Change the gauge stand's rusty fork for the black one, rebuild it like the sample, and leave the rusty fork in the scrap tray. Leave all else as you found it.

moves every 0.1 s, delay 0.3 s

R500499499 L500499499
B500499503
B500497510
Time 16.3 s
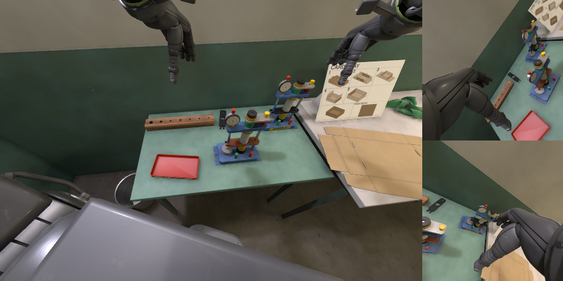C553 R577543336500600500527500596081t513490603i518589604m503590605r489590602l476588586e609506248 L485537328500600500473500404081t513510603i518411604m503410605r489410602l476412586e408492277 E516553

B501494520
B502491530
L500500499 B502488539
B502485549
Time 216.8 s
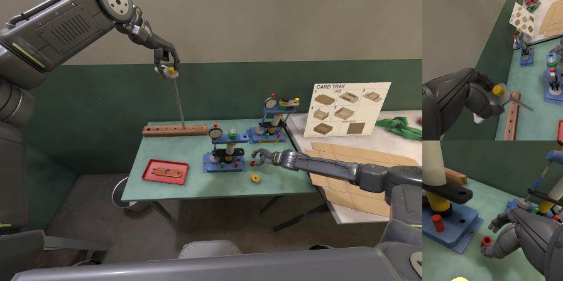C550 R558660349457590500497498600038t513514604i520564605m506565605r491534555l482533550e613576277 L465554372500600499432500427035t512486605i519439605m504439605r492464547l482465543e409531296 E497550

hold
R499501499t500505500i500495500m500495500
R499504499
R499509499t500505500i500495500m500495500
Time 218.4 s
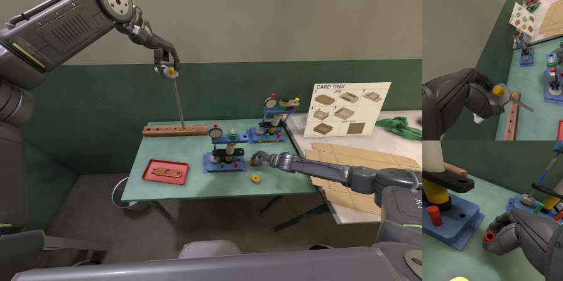C550 R558666349458591500497498600015t513524604i520551605m505551605r491534553l482533548e611580277 L465554372500600499432500427035t512486605i519439605m504439605r492464547l482465543e409531296 E497550

Rr500500498l500500498
hold
Rr500500498l500500498
R500497499
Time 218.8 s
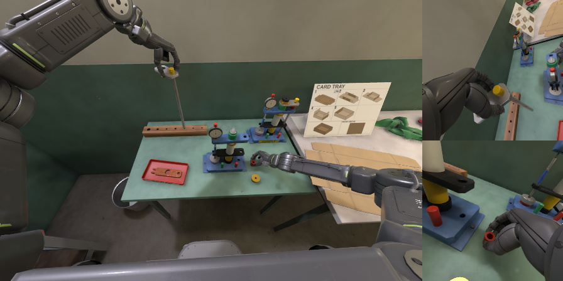C550 R558666349458591500497498600015t513524604i520551605m505551605r492534551l482534546e611580277 L465554372500600499432500427035t512486605i519439605m504439605r492464547l482465543e409531296 E497550

R500493499 L501497498
R500484499r500501498l500501499e504486504 L503496498501499500500
R499474499 L506495498
R500462498 L510494499500498500500
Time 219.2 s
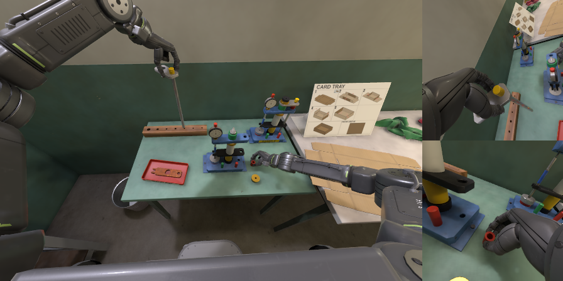C550 R558665349458591500497498600015t513524604i520551605m505551605r492534549l482534544e611580277 L465554372500600499432500427035t512486605i519439605m504439605r492464547l482465543e409531296 E497550

R499450498 L514491499500498500500
R500441498 L520489499500497500500
R499436498 L526486499500496500500t502461485i500519495
R499434498 L532484500500495500500
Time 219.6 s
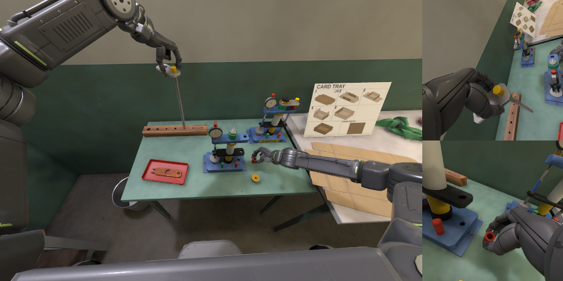C550 R558654349458591500497498600015t513524604i520551605m505551605r492535548l482535544e615571277 L468553372500600499433500426035t512486605i519439605m504439605r492464547l482465543e411530297 E497550

R499434498e510463491 L538481501500494500500
R499433498e509467489 L542479501501494500500
R497433499e508472489 L545478501501493500500
R490436500 L547478500501493500500t507462485i497518494m500519492
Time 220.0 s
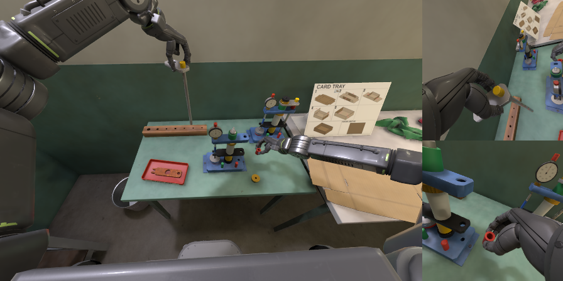C550 R558632349458591501497498600015t513524604i520551605m505551605r492535548l482535544e619558273 L478548373500600499437499422035t509486604i521439605m504438605r492464547l482465543e419526300 E497550

R477441502500499498500 L548477499501493500500
R465455505500499496500 L548479498500493500500
R454472508500499494500e480487535 L547480496500493500500
R454491508500499495500e475490539 L545482493500494499500
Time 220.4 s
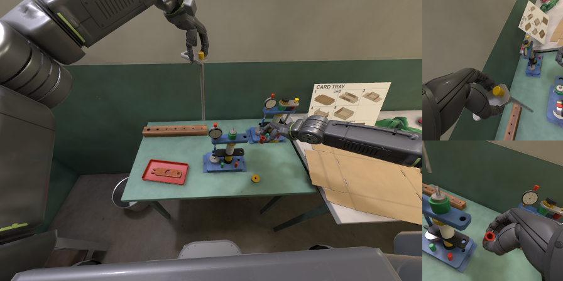C550 R555611350459591500497498600015t513524604i520551605m505551605r492535548l482535544e621551271 L494542374500600499444499417035t510486604i520439605m505438605r492464547l482465543e432521302 E497550

R462505506500499496500 L543484490501495499500e545490494
R475512503 L540487485501496499500t507461485e538491492
R486511500 L539489481501496500500
R494509499 L536492477
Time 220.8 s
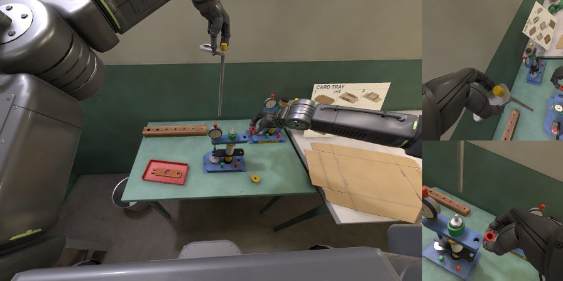C550 R541605352464593499496499600015t513524604i520551605m505551605r492535548l482535544e614547281 L510536372500600499450499414035t510486604i520439605m506438605r492464547l482465543e449517301 E497550

R498506498 L532494476
L528497476500499500500
L524498476
L519499477
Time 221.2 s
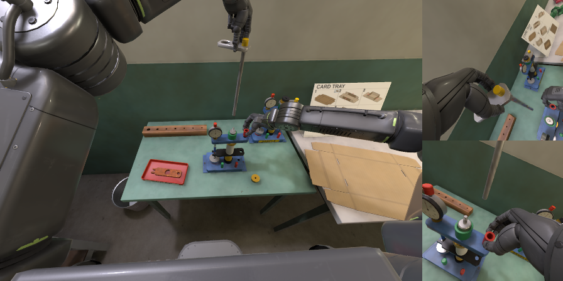C550 R538609353465594500495499600015t513524604i520551605m505551605r492535548l482535544e612548285 L523533366500600500453500412035t513486605i520439605m506438605r492464547l482465543e458514299 E497550

R499499499 L516499479
Rt500514496i498491497r500501499l500501499 L512500482
L509499486
L506499490
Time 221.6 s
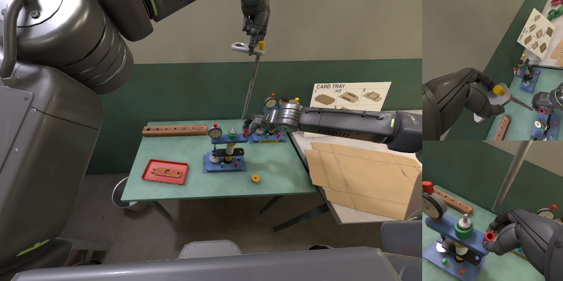C550 R538609353465594500495499600015t513524604i520551605m505551605r492535548l482535544e612548285 L531533359500600500454500411035t513486605i520439605m506438605r492464547l482465543e460512297 E497550

L503498493
hold
L499498497
hold
